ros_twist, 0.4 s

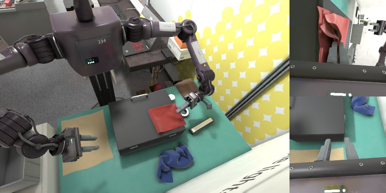R 506 -142 252, 5 70 -71, 100 -8 0, 30. L 491 314 157, 13 -93 -35, -3 -35 93, 3. Base. Camera 743 -65 848, -50 30 -82, 44 90 6

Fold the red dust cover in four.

right_twist: {linear: {x: 0.000, y: 0.000, z: 0.000}, angular: {x: 0.00, y: 0.00, z: 0.00}}
right_gripper: {position: 0.030}
left_twist: {linear: {x: 0.000, y: -0.004, z: -0.031}, angular: {x: -0.01, y: 0.00, z: -0.01}}
left_gripper: {position: 0.000}
cmd_vel: {linear: {x: 0.000, y: 0.000}, angular: {z: 0.000}}
